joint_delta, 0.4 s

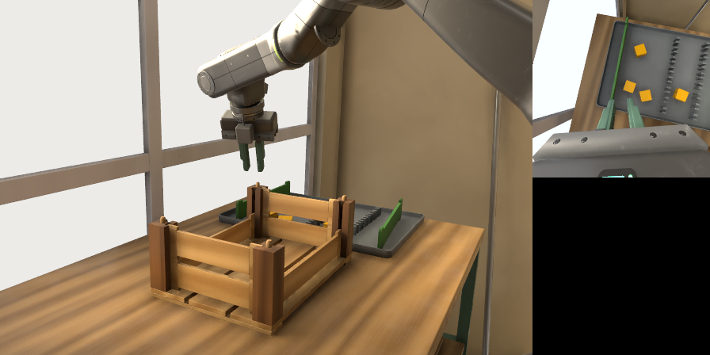R joints -20 68 37 -20 64 62, 828 135 138, 30 -22 -93, -58 -81 0, 21. Torso joints 484. Base. Camera -106 479 331, 91 -36 -22, -37 -93 2

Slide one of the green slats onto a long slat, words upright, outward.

R489612315442610641500 B500500500
